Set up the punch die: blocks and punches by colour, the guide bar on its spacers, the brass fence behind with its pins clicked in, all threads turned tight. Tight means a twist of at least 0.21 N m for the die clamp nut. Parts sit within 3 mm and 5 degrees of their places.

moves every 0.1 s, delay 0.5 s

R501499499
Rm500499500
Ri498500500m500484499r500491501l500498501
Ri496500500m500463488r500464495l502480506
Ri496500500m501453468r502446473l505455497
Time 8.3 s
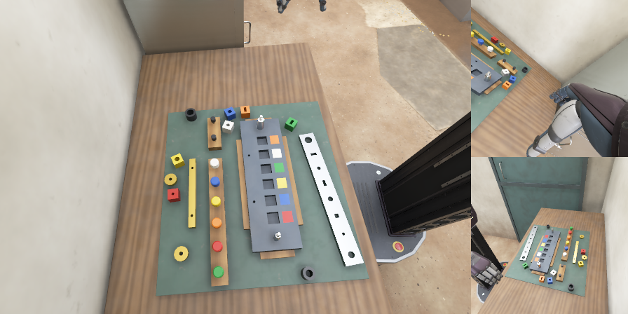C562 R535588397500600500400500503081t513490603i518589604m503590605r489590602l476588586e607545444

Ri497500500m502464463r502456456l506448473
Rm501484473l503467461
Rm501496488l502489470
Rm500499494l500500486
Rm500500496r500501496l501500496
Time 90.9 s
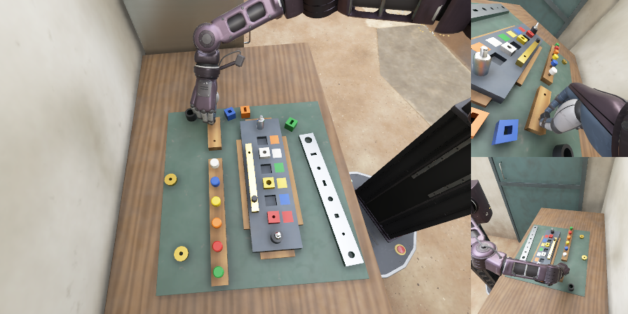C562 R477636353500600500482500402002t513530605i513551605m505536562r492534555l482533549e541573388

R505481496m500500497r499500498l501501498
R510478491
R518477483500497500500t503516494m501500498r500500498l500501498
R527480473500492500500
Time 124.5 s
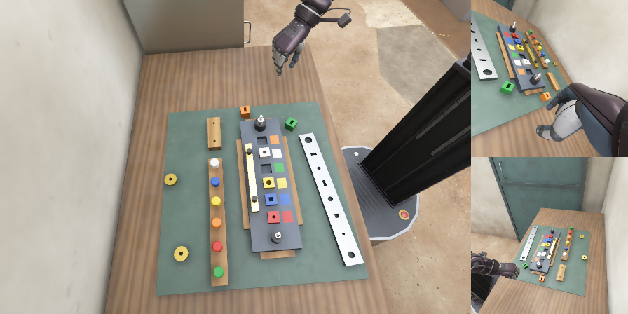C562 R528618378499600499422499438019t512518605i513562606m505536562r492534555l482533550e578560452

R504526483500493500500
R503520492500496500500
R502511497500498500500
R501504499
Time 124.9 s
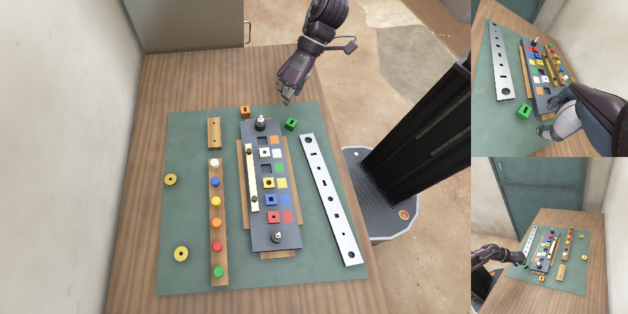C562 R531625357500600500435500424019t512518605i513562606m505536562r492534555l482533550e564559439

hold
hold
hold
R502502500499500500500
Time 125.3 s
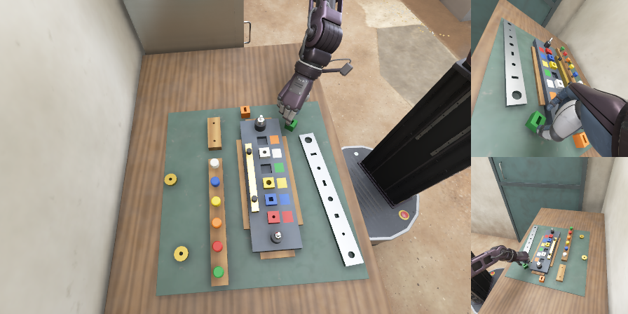C562 R532635351500600501442501418019t512518605i513561606m505536562r492534555l482533550e558563430

R502506501
R502511501
R501513501
R501509500
R501504499
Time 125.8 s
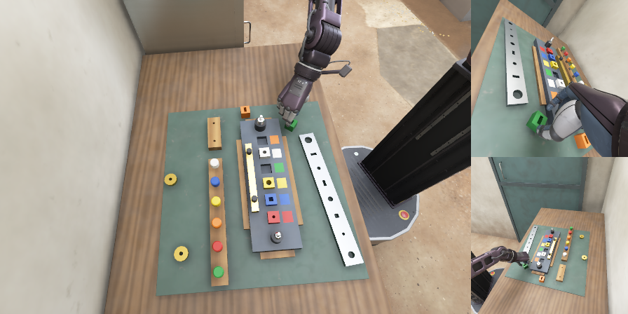C562 R532635351500600501442500418019t512518605i513561606m505536562r492534555l482533550e558564430

R501500499
Rt500505500i500493500
hold
Rt500505500i500493500
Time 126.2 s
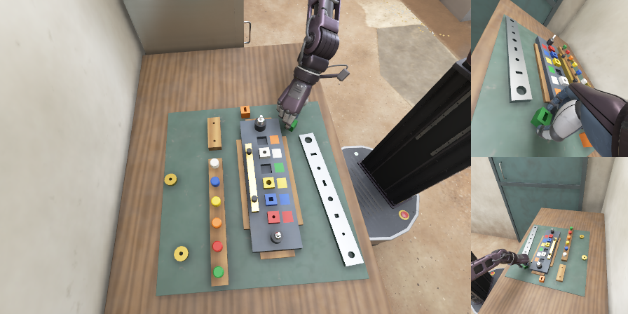C562 R533640352500600500442500418019t512518605i513561606m505536562r492534555l482533550e558566430

Rt500501500i500496499
Rt501506499i501493498m500500499
Rt501511497i502489496m500500497r500500497l500500498
Rt501514496i502487496
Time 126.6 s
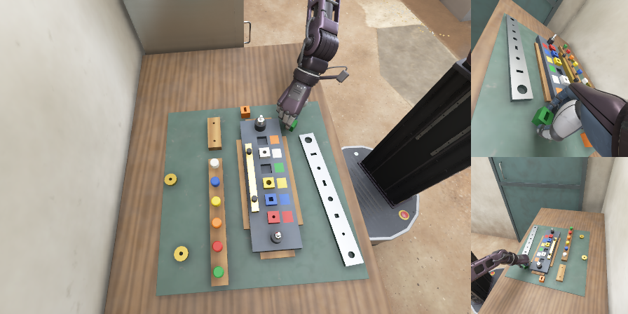C562 R533640352500600500442500418015t512520605i513558606m505536562r492534555l482533550e558567430

R501497499m500500497l501500498
R501493499500499500500m500500497r500500498l501500498
R500486498499497500500t501512497r500500498
R499479495498494500500m500500497r500500498l500500498
R495474488497490500500
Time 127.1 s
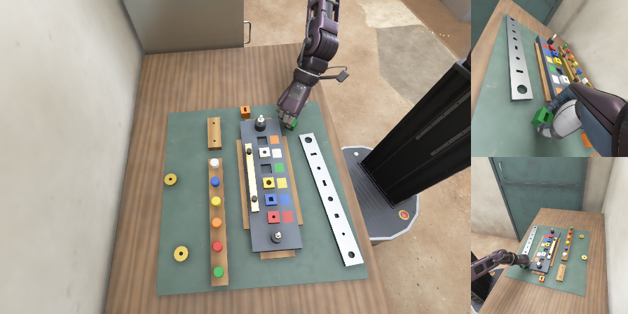C562 R533640352500600500442500418013t513521605i513555605m505536561r492534555l482533549e558567430

R490471479497486499500m500500497r500500498l500500498
R485475471497484498500
R481481466496483498500
R481488464496482498500t501513497m500501499r499501498l500501499
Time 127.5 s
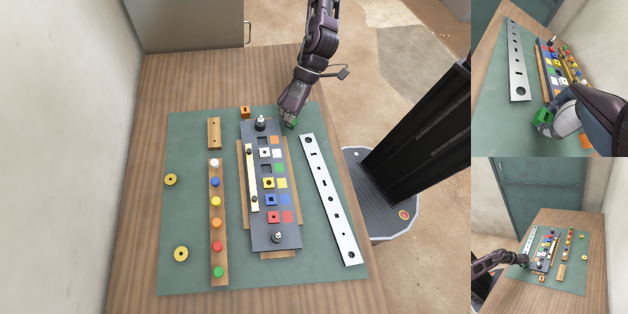C562 R533638351500600499444500417012t512522604i513555605m505537557r492534552l483533547e558565431

R481493463495482498500
R481498462495482498500
R481503462496482498500
R483509465496483497500
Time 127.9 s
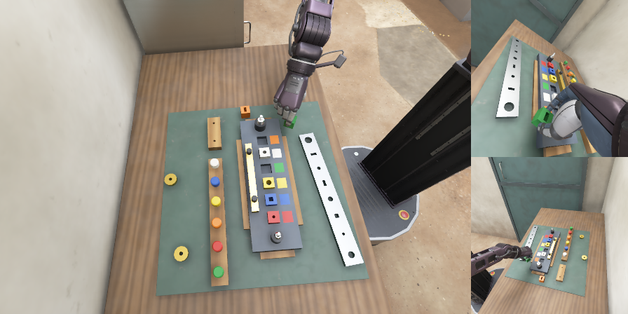C562 R528627344502600495460497409012t512521604i513555605m505537554r492534550l483533545e555557425

R486514470497486498500
R491516480497490499500
R495515490498493500500
R498509497
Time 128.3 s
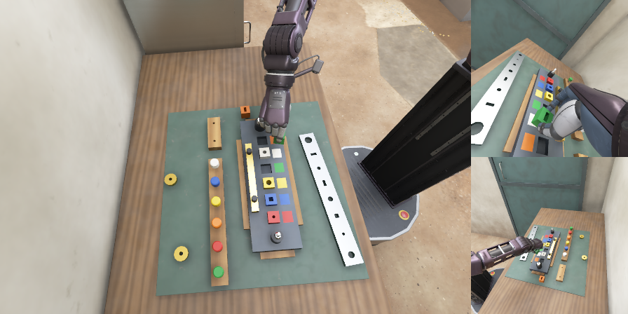C562 R519624329507599490483492402012t512521604i513555605m505537553r491535548l482534544e549563411

R500503499
hold
hold
hold
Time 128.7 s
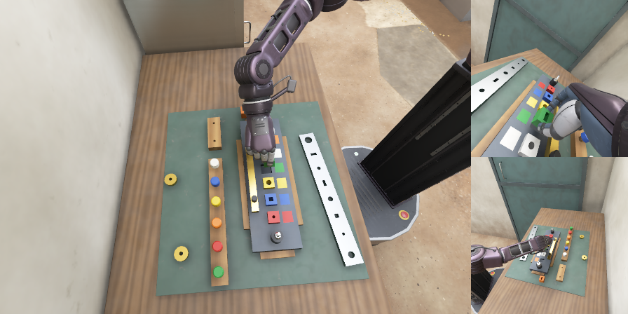C562 R513629317513598488503487401012t512521604i513555605m505537553r491535548l482534544e547574393

R501501499501500498500
R500503499502500497500
R501504498
R501503499
R499501501
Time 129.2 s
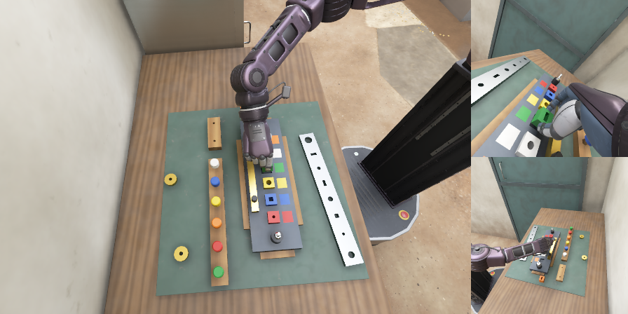C562 R512632316514598487506486401012t512521604i513555605m505537553r491535548l482534544e548577390

R498499502
R501499500503500504500
R503501498506500508500
R505501497508500510500
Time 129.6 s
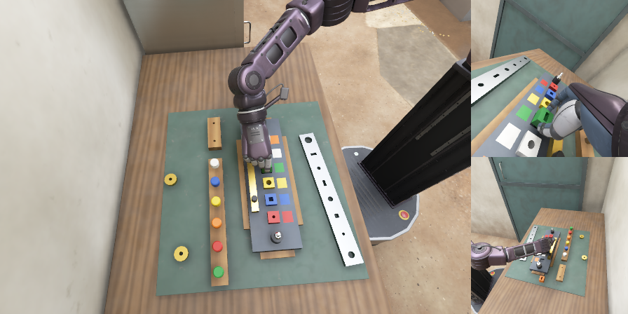C562 R512633316516598489506488401012t512521604i513555605m505537553r491535548l482534544e548577387

R505502497508500509500e498486499
R504502498505500506500e499489499
R503503499502500503500
R502504499
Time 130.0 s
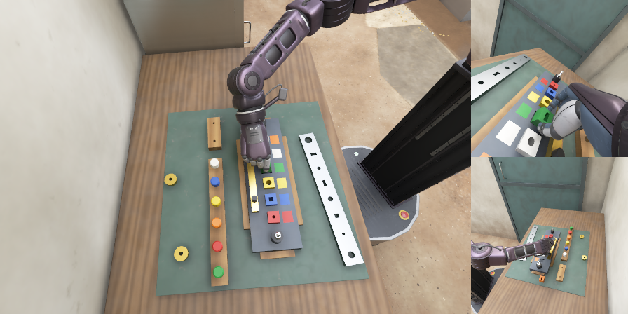C562 R511634316515598490506489401012t512522604i513555605m505537553r491535548l482534544e548577387

R502505499
hold
hold
hold
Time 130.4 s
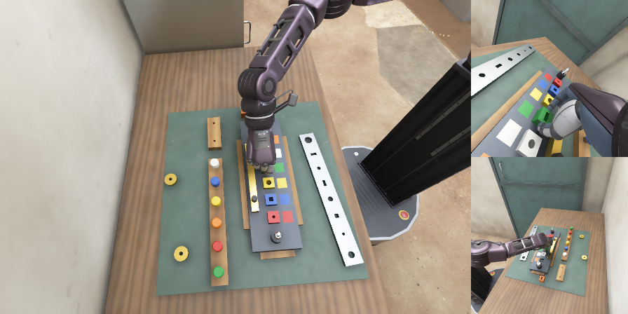C562 R512635315503600500507500400012t512522604i513555605m505537553r491535548l482534544e547572387

hold
hold
hold
R502498500
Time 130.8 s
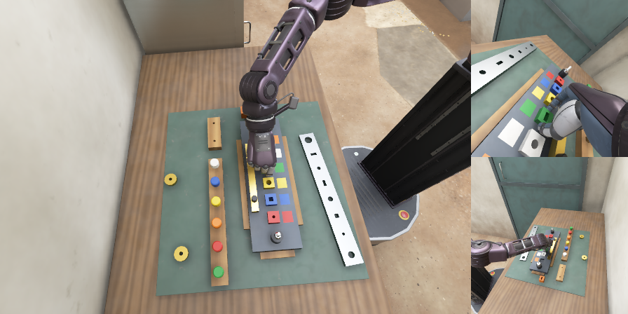C562 R513637315503600501507501400012t512522604i513555605m505537553r491535548l482534544e547573387

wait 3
R501500499t501506499i501494499
Rt499500500i500499500
R502499499t500498500i500502500
Rt500497500i500503500
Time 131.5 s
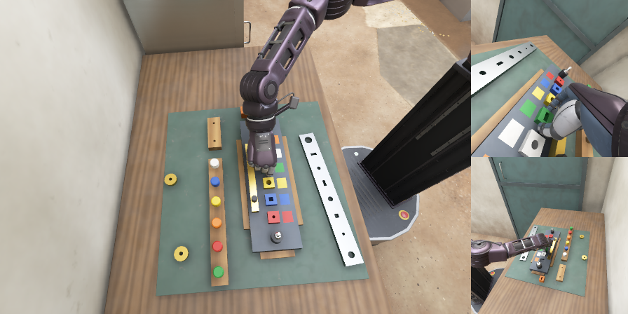C562 R513637315503600501507500400012t512522604i513555605m505537553r491535548l482534544e547573387

hold
hold
Rt500501500m500499504r500499503l500500501
Rt500501500m500499506l500500503
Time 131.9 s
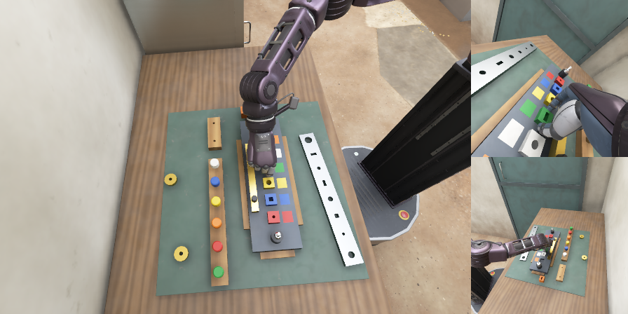C562 R513637315503600501507500400013t512521605i513556606m505537553r491535548l482534544e547573387

Rm500499506l500500503
Rm500500502r500500505l500499502
R501498500m500500502r500500504l500500501
R501495500m500500502l500500501
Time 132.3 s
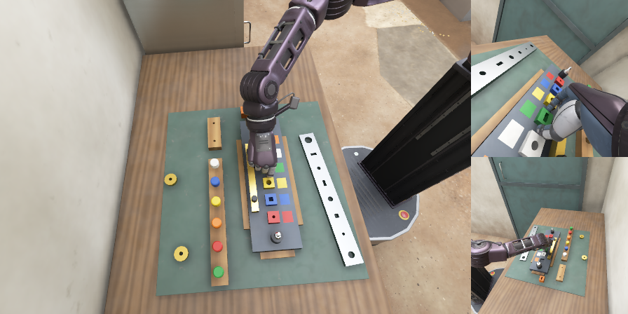C562 R513637315503600501507500400018t512518605i513559606m505537553r491535548l482534544e547573387

R501492500r500500502l501500501
R501491500m500500502l500500501
R501488501t500498500i500502500l500500501
R500483504l500500501
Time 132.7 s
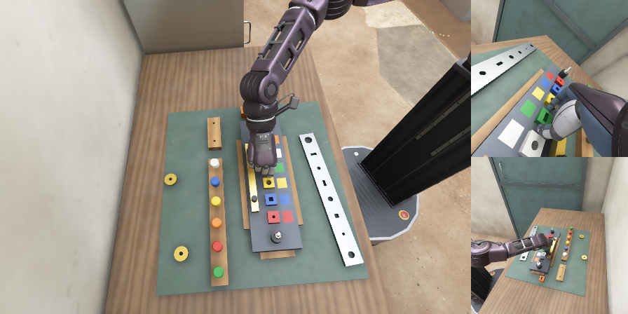C562 R513637315503600501507500400016t512519605i513559606m505536559r491534553l482533547e547573387

R498481512t500499500l501500501
R494482524l501500501
R490486537500499501500l500500501
R488491546l500500501e501494532
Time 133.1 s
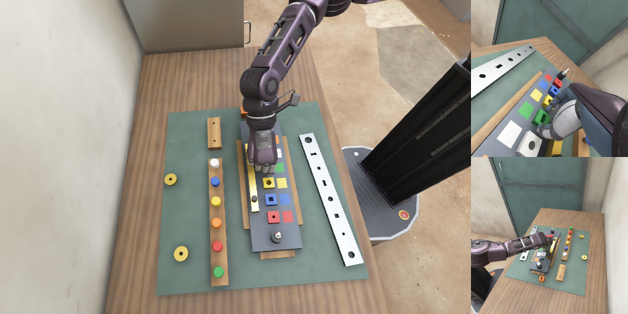C562 R513634315503600501507500400016t512519605i513559606m505536561r492534555l482533548e547572388

R486495550500499501500e504497534
R486498552500498501500e505499532
R486501550e506503527
R486504551e507504525
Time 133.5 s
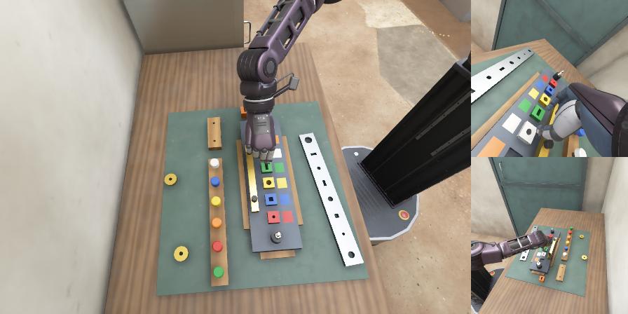C562 R511627323502600501507501400018t512518605i513561606m505536562r492534556l482533549e547568394

R488509546500499500500e505507518
R490514538500499501500
R493517526
R498518513
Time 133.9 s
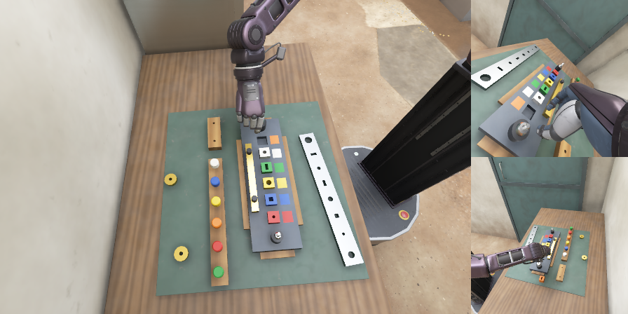C562 R506625343501600500509500400018t512518605i513561606m505536562r492534556l482533550e548567407

R500515504
hold
hold
hold
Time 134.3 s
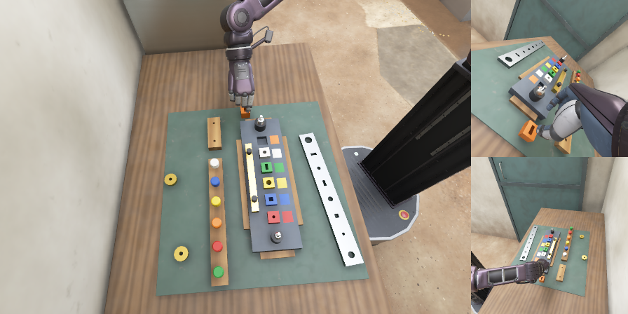C562 R501630361500600500510500401018t512518605i513561606m505536562r492534556l482533550e551569415

R501503500500499500500
R501507500
R501512499
R502514499
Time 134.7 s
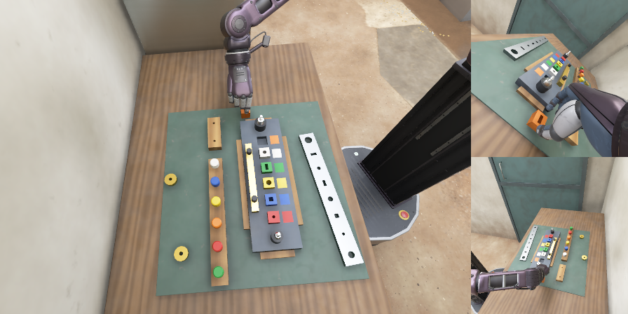C562 R500635363500600500510500401018t512518605i513561606m505536562r492534556l482533550e552573415

R502510500
hold
hold
Rt501506500i500493500
hold
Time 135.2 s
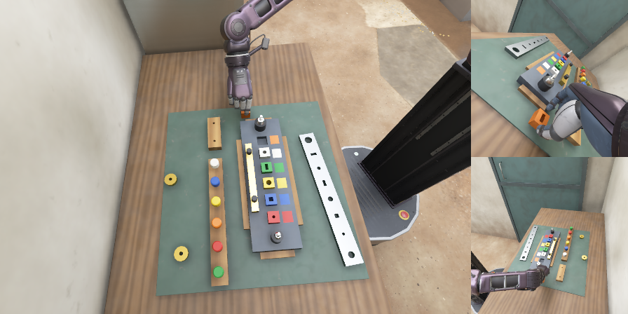C562 R500638363500600500511500401018t512518605i513561606m505536562r492534556l482533550e551574414

Rt500505500i500493500
Rt500501500i500496499
Rt500506498i501492497r500500499
Rt501511497i502488496m500500498r500500497l500500498
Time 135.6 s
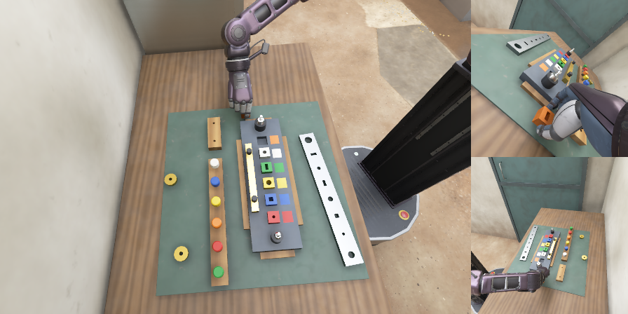C562 R500640363500600500511500401018t512518605i513561606m505536562r492534556l482533550e552576413

Rt501514496i502487496m500500497l501500498
R501496499
R501492499500501500500m500500497r500500498l501501498
R502485499499506500500m500500497r500500498
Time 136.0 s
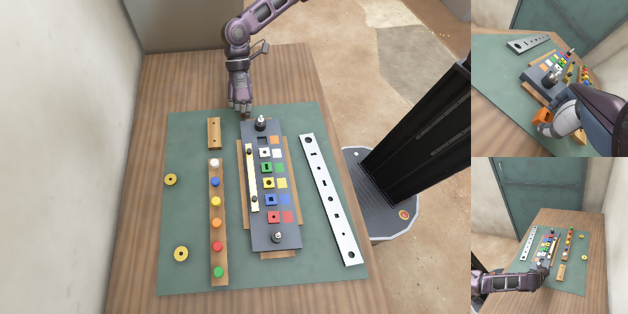C562 R500640363500600500511500401013t513521605i513556606m505536562r492534556l482533550e552576413

R502478499499512499500
R502472498499517499500t501512497m500500497r500500498l500500498e504480520
R503472495499518499500e504479518
R504473493498519499500e507481519
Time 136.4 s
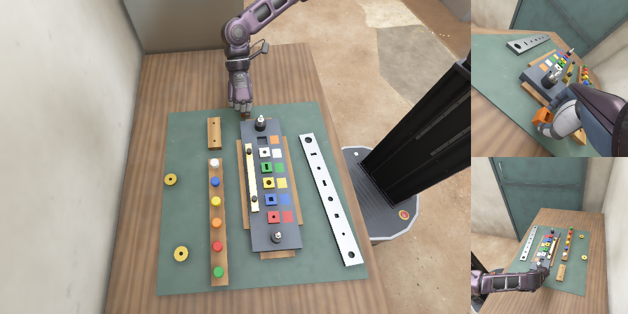C562 R500640363500600500511500401012t513522604i513555605m506536559r492534553l482533548e552576413

R505475492498520498500t501513497m500501498r500501498l500500498e506483516
R505476492497520498500e506481514
R506478491498520499500e504483512
R507479489498520499500e505483509
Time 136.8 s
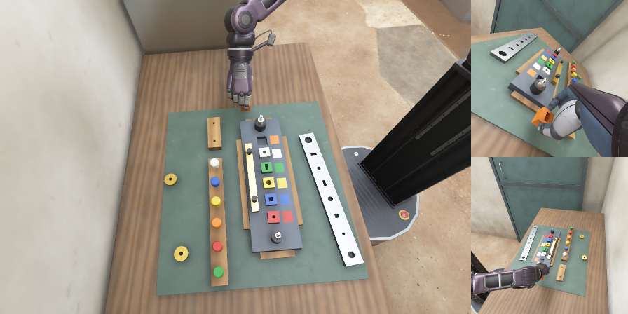C562 R501631363501600499493499400012t513522604i513555605m506536556r492534551l482534546e553571419

R508481487498520499500m500501499r500501499l500501499e503483505
R508483485497520499500
R509486484497520500500
R510491482498520500500
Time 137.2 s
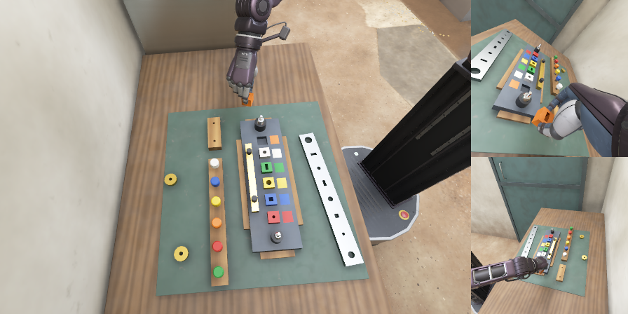C562 R502621360502600495466496406012t513522604i513555605m506537553r492534549l482534544e555563425

R511495481498520499500
R511501480498520499500
R510506481498520500500
R509511482497520501500
